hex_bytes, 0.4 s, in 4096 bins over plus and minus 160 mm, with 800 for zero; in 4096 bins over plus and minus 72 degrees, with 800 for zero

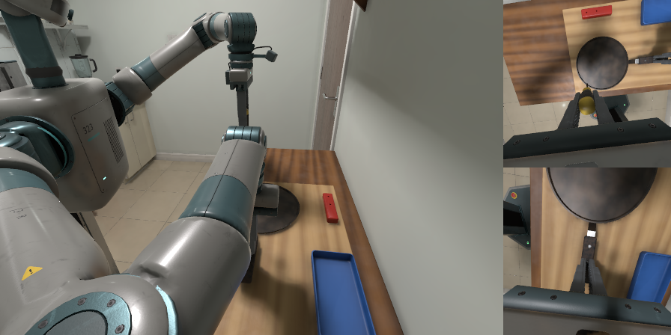R -17 431 388, 0 100 0, 99 0 -15, 8. L -30 240 704, 0 100 0, -12 0 -99, 29. Base. Camera 505, -1 49 87, 100 2 0

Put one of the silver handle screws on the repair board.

7FE5E8761800800800FF0800800800800800800FFB800800800
